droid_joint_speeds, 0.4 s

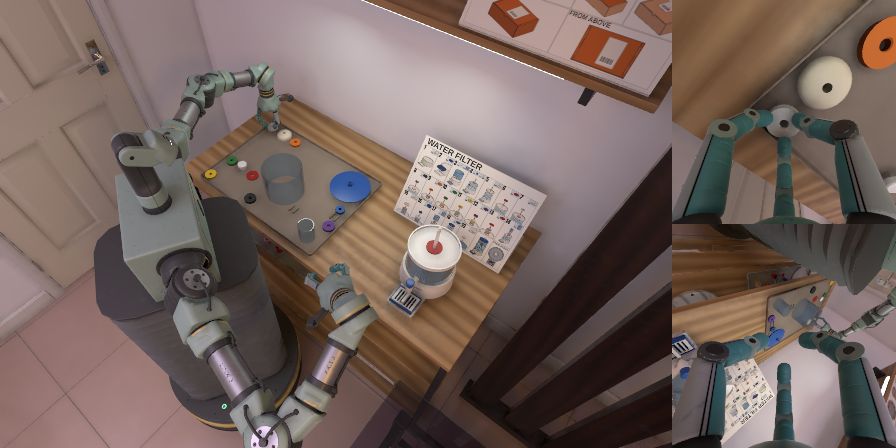R joints 61 79 -42 119 -74 91 103, 354 -248 299, -1 76 -64, -1 64 76, 40, tips 0 -28 147, 24 14 147, -24 14 147. L joints 81 69 -101 50 -105 87 -117, 439 667 40, 0 0 -100, 32 -95 0, 28, tips 0 19 146, 20 -11 147, -21 -12 147. Torso joints 341. Base. Camera 203 -761 1268, 20 55 -81, 93 -36 -2

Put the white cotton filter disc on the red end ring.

[0.00, 0.00, 0.00, 0.00, 0.00, 0.00, 0.00, 0.72, 0.000, 0.000, 0.000, 0.000, 0.000, 0.000, 0.000, 0.000, 0.000, 0.24, 0.09, -0.04, 0.20, -0.18, 0.21, 0.05, 0.91, 0.000, 0.000, 0.000, 0.000, 0.000, 0.000, 0.000, 0.000, 0.000, 0.000, 0.000, 0.000, 0.000]
